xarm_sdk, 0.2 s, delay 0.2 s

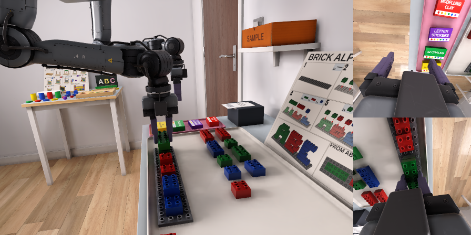R 268 -223 830, -1 0 -100, -99 -12 1, 30. L 319 140 880, 0 0 -100, 0 -100 0, 94. Base. Camera 323 -821 1062, -2 96 -28, 100 0 -7
right.set_servo_cartesian([267.7, -222.6, 830.2, 179.6, 0.0, -83.0])
right.set_gripper_position(274)
left.set_servo_cartesian([318.6, 140.2, 880.3, -180.0, 0.0, 0.0])
left.set_gripper_position(850)
base.move(0.0, 0.0, 0.0)

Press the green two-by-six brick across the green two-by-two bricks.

right.set_servo_cartesian([264.4, -223.2, 813.8, 180.0, -0.2, -83.0])
right.set_gripper_position(148)
left.set_servo_cartesian([319.5, 140.1, 880.8, -180.0, 0.0, 0.0])
base.move(0.1, 0.1, 0.0)
